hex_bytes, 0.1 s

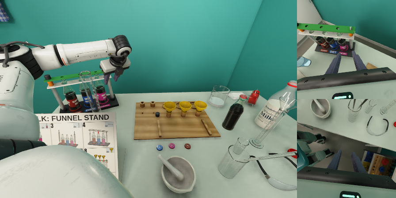R 350 331 1, -4 98 20, 98 0 18, 42. L -208 304 613, -42 78 47, 75 0 66, 47. Base. Head 44 35. Camera 528, 0 57 82, 100 0 0

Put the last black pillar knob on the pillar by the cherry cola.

800800800800800800AB86E18AE8017717FB8E5A2C800800800800800
